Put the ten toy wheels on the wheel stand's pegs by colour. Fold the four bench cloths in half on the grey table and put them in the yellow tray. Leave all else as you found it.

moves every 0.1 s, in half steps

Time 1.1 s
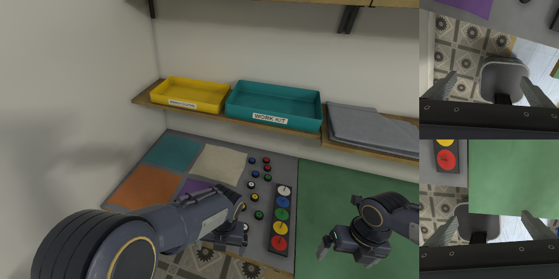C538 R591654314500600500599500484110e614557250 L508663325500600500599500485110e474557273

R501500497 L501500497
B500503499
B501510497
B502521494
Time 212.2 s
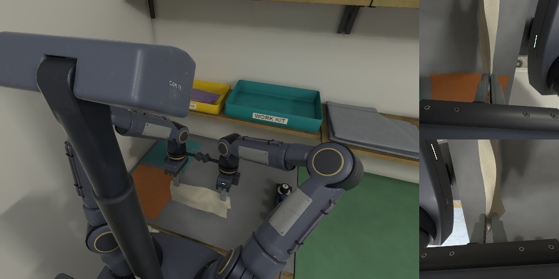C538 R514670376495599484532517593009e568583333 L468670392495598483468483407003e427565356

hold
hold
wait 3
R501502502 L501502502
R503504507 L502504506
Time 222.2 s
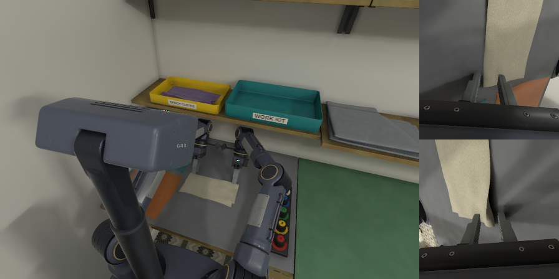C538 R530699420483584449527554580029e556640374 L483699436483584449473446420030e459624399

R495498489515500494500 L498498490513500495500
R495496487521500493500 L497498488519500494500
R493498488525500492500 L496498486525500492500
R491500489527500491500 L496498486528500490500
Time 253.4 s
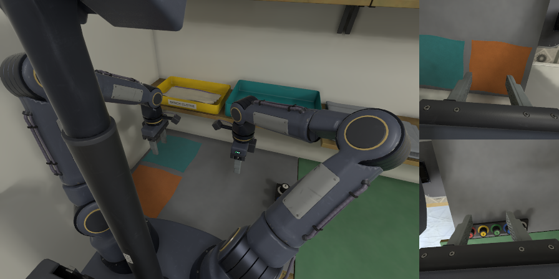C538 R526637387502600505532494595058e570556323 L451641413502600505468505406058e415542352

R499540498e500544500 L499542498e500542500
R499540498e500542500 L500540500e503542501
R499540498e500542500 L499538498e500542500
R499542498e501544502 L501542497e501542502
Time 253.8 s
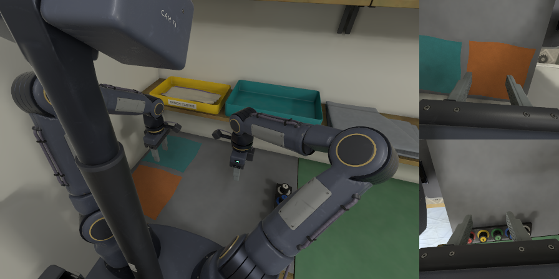C538 R526647387502600505532495595058e570566323 L451650413502600505468505406058e415551352

R499538498e502542499 L499540498e500540500
R501542497e502542499 L499540498e503542501
R499540498e500542500 L499538498e500542500
R499538498e500542500 L499538498e500540500
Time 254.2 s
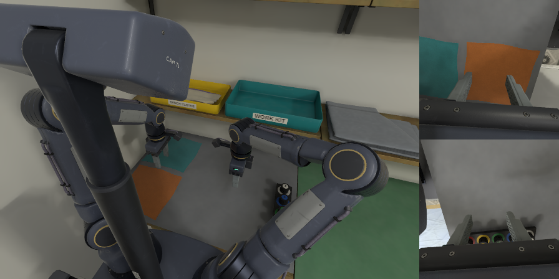C538 R526655387502600505532495595058e570575323 L451659413502600505468505406058e415560352

R499540498e500542500 L499540498e501542502
R499540498e500542500 L499540498e501542502
R499538498e500542500 L499540498e500542500
R499540498e500542500 L499540498e500542500
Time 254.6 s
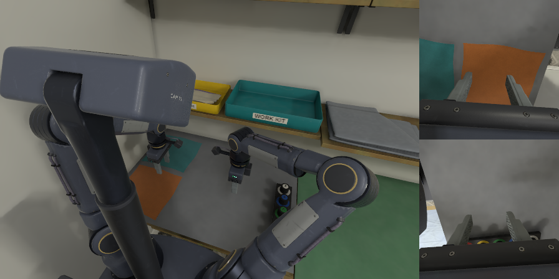C538 R526664386502600505532495595058e570584323 L451668413502600505468505406058e415569352

R499540498e500542500 L499540498e500542500
R499542498e501544502 L499542498e503542501
R499542498e501544502 L499542498e503542501
R499540498e500542500 L501540497e500542500
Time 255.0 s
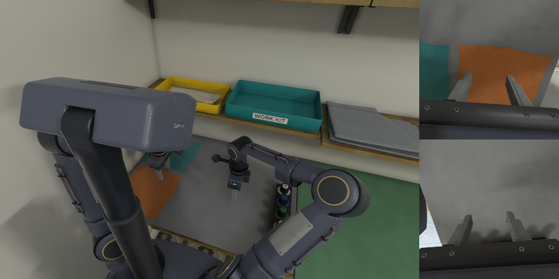C538 R526674386502600505532495595058e570593323 L451677413502600505468505406058e415578352

R499532498e498540496 L499532498e497542497
R499524498e498536496 L499524498e496538495
R500514500e499522498 L499514498e497524499
R502506499e500508500
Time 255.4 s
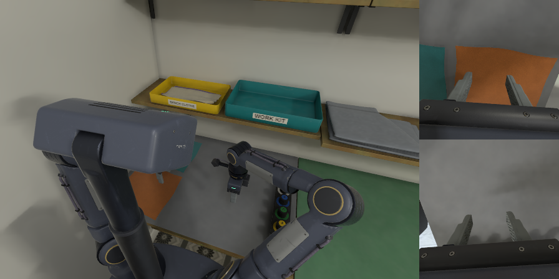C538 R526678387502600505532494595058e570600322 L451682413502600505468505406058e414585351

Re501502502 L500502500
hold
hold
hold
L500506494
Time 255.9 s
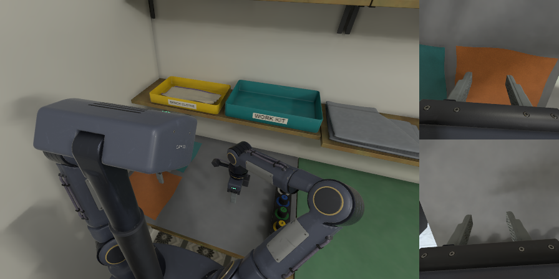C538 R527678387502600505532495595058e570600322 L451682413502600505468506406058e414585352

R499500498 L498512490
L498520486498500501500
L498528484496500502500
L497538477496500502500
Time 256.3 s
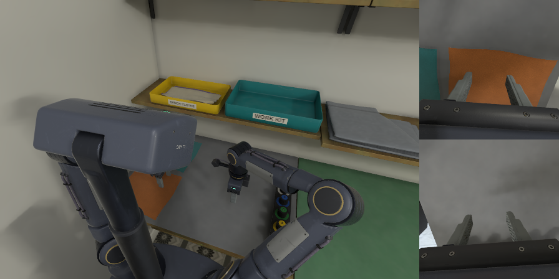C538 R527678387502600505532495595058e570600322 L451687410501600503467503406058e415585353

L495544474496500502500
L496544476496500502500
L498544479496498502500
L498540486
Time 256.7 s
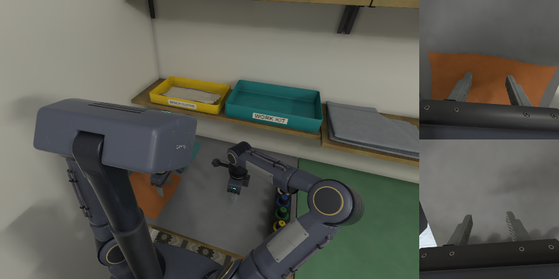C538 R527678387502600505532495595058e570600322 L450697406500600501468501405058e418586355

L499536492498500501500
L498528496
L499518498
L499508498
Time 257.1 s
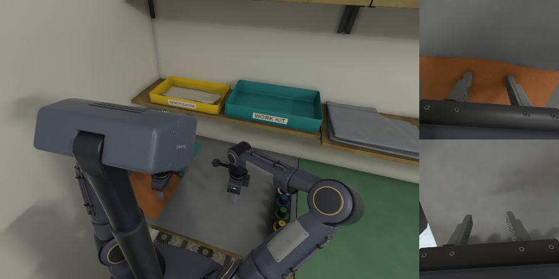C538 R527678387502600505532495595058e570600322 L450702405500600500468500405058e422587359

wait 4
L499502498
hold
L499502498
L500502500
hold
